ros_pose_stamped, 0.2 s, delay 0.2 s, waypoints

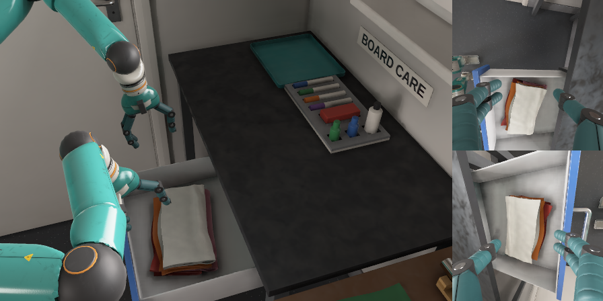R 474 -74 854, 39 2 -92, -92 -1 -39, 86, tips 0 -52 146, 12 51 147, -12 51 147. L 537 153 880, 16 0 -99, 99 1 16, 84, tips 0 51 146, 12 -50 147, -12 -50 147. Base. Camera 464 -734 1622, 21 70 -68, 95 -30 -1
right_pose: {position: {x: 0.4742, y: -0.0736, z: 0.8543}, orientation: {x: -0.697, y: 0.689, z: -0.137, w: 0.147}}
right_gripper: {position: 0.0858}
right_thumb: {thumb_x: 0.0000, thumb_y: -0.0521, thumb_z: 0.1456}
right_index: {index_x: 0.0115, index_y: 0.0509, index_z: 0.1470}
right_middle: {middle_x: -0.0115, middle_y: 0.0507, middle_z: 0.1469}
left_pose: {position: {x: 0.5372, y: 0.1526, z: 0.8802}, orientation: {x: 0.702, y: 0.708, z: 0.056, w: 0.058}}
left_gripper: {position: 0.0837}
left_thumb: {thumb_x: 0.0000, thumb_y: 0.0509, thumb_z: 0.1456}
left_index: {index_x: 0.0115, index_y: -0.0499, index_z: 0.1471}
left_middle: {middle_x: -0.0115, middle_y: -0.0499, middle_z: 0.1472}
base: {forward: 0.0000, left: 0.0000, turn_left: 0.000}

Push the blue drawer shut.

right_pose: {position: {x: 0.4626, y: -0.0637, z: 0.8503}, orientation: {x: -0.693, y: 0.685, z: -0.155, w: 0.165}}
right_gripper: {position: 0.0995}
right_thumb: {thumb_x: 0.0000, thumb_y: -0.0590, thumb_z: 0.1456}
right_index: {index_x: 0.0115, index_y: 0.0576, index_z: 0.1471}
right_middle: {middle_x: -0.0115, middle_y: 0.0575, middle_z: 0.1470}
left_pose: {position: {x: 0.5321, y: 0.1699, z: 0.8852}, orientation: {x: 0.702, y: 0.707, z: 0.061, w: 0.060}}
left_gripper: {position: 0.0967}
left_thumb: {thumb_x: 0.0000, thumb_y: 0.0576, thumb_z: 0.1457}
left_index: {index_x: 0.0115, index_y: -0.0567, index_z: 0.1471}
left_middle: {middle_x: -0.0115, middle_y: -0.0566, middle_z: 0.1472}
base: {forward: 0.0011, left: -0.0001, turn_left: 0.001}
